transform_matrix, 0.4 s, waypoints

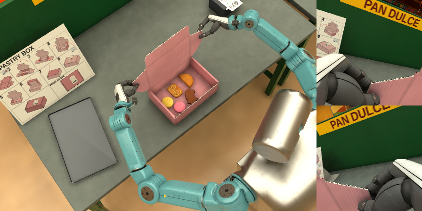R 699 -188 206, 13 86 -50, 99 -15 0, 0, tips 15 40 124, 21 52 125, 4 54 125. L 703 182 206, 11 -86 -50, -99 -12 0, 0, tips 15 -41 124, 21 -53 125, 5 -54 125. Base. Camera 66 491 1527, 34 -22 -91, -65 -76 -6
right matrix: 0.075 0.989 0.127 0.699 0.495 -0.148 0.856 -0.188 0.866 -0.001 -0.501 0.206; gripper: 0.000; thumb: 0.015 0.040 0.124; index: 0.021 0.052 0.125; middle: 0.004 0.054 0.125
left matrix: 0.065 -0.992 0.106 0.703 -0.499 -0.124 -0.857 0.182 0.864 0.003 -0.504 0.206; gripper: 0.000; thumb: 0.015 -0.041 0.124; index: 0.021 -0.053 0.125; middle: 0.005 -0.054 0.125
base: 0.000 0.000 0.000

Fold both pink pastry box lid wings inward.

right matrix: 0.108 0.976 0.187 0.693 0.489 -0.216 0.845 -0.188 0.866 0.000 -0.501 0.206; thumb: 0.017 0.059 0.116; index: 0.020 0.040 0.120; middle: 0.005 0.045 0.121
left matrix: 0.100 -0.981 0.166 0.698 -0.493 -0.193 -0.848 0.181 0.864 0.003 -0.503 0.206; thumb: 0.017 -0.060 0.116; index: 0.020 -0.042 0.120; middle: 0.005 -0.047 0.122
base: 0.001 0.001 -0.001
